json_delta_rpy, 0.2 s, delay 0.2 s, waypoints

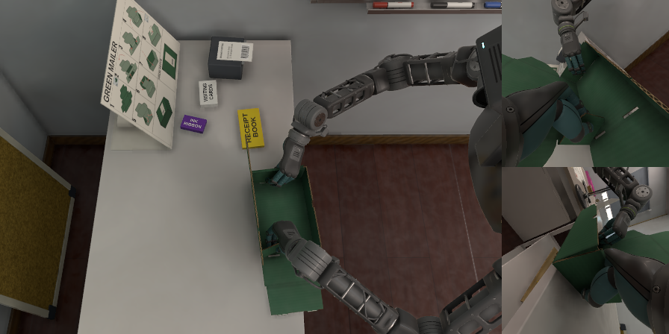R 590 -84 799, 56 11 -82, 1 99 14, 3, tips 10 39 121, 20 55 125, 5 59 123, -13 63 120. L 590 129 824, 33 3 -94, -17 98 -3, 0, tips 17 -33 122, 21 -45 124, 5 -43 123, -12 -42 119. Base. Camera 662 544 2147, 0 -44 -90, -100 0 0

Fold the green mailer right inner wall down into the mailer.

{"right": {"position": {"x": -1.9, "y": 0.0, "z": -25.8}, "rotation": {"roll": -1.1, "pitch": 0.7, "yaw": -0.1}, "grip": 0.00, "thumb": {"thumb_x": 10.2, "thumb_y": 32.8, "thumb_z": -18.9}, "index": {"index_x": 0.0, "index_y": -24.0, "index_z": -11.9}, "middle": {"middle_x": 0.2, "middle_y": -10.1, "middle_z": -4.3}, "ring": {"ring_x": 0.3, "ring_y": -3.7, "ring_z": -1.0}}, "left": {"position": {"x": -2.2, "y": -0.8, "z": -1.6}, "rotation": {"roll": 0.0, "pitch": 0.2, "yaw": -0.3}, "thumb": {"thumb_x": 2.0, "thumb_y": -36.0, "thumb_z": -18.0}, "index": {"index_x": -3.5, "index_y": 22.9, "index_z": -13.8}, "middle": {"middle_x": 1.0, "middle_y": 9.0, "middle_z": -6.0}, "ring": {"ring_x": 0.1, "ring_y": 0.2, "ring_z": -0.1}}, "base": {"forward": -0.2, "left": 0.0, "turn_left": 0.0}}
